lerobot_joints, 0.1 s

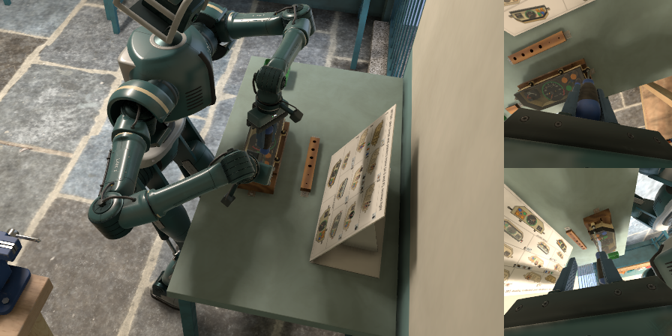R joints 78 75 -59 112 -53 82 -49, 383 -229 251, 0 67 -74, -100 1 1, 42. L joints 110 0 -88 89 -70 91 -116, 358 -94 230, -1 -1 -100, -43 -90 1, 29. Torso joints 380. Base. Camera 668 -1095 1256, -22 64 -74, 93 35 3
{"right_j1.pos": 78.3, "right_j2.pos": 75.1, "right_j3.pos": -59.1, "right_j4.pos": 112.4, "right_j5.pos": -52.8, "right_j6.pos": 82.0, "right_j7.pos": -48.7, "right_grip.pos": 39, "left_j1.pos": 110.0, "left_j2.pos": -0.3, "left_j3.pos": -88.3, "left_j4.pos": 89.0, "left_j5.pos": -69.5, "left_j6.pos": 91.3, "left_j7.pos": -115.8, "left_grip.pos": 26, "t1.pos": 379.8, "forward.pos": 0.0, "left.pos": 0.0, "turn_left.pos": 0.0}

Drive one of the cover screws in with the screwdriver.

{"right_j1.pos": 78.3, "right_j2.pos": 75.1, "right_j3.pos": -59.2, "right_j4.pos": 112.5, "right_j5.pos": -52.8, "right_j6.pos": 82.0, "right_j7.pos": -48.7, "right_grip.pos": 39, "left_j1.pos": 112.2, "left_j2.pos": 0.2, "left_j3.pos": -90.6, "left_j4.pos": 89.7, "left_j5.pos": -67.5, "left_j6.pos": 88.9, "left_j7.pos": -88.4, "left_grip.pos": 0, "t1.pos": 380.1, "forward.pos": 0.0, "left.pos": -0.2, "turn_left.pos": 0.0}
